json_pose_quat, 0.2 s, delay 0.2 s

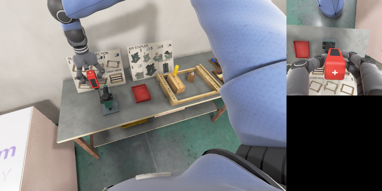R 715 95 346, 1 2 -100, -1 100 2, 36, tips 0 -29 176, 15 29 178, -15 29 178. Base. Head -17 51. Camera 131 -27 850, 60 -18 -78, -29 -96 0
{"arm": {"position": [0.715, 0.095, 0.346], "rotation": [0.006, -0.004, 1.000, 0.011], "gripper": 0.036, "thumb": [0.000, -0.029, 0.176], "index": [0.015, 0.029, 0.178], "middle": [-0.015, 0.029, 0.178]}, "base": [0.000, 0.000, 0.000], "head": [-0.291, 0.888]}

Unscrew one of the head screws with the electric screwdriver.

{"arm": {"position": [0.715, 0.096, 0.339], "rotation": [0.005, -0.004, 1.000, 0.009], "gripper": 0.021, "thumb": [0.000, -0.003, 0.166], "index": [0.015, 0.008, 0.171], "middle": [-0.015, 0.008, 0.171]}}
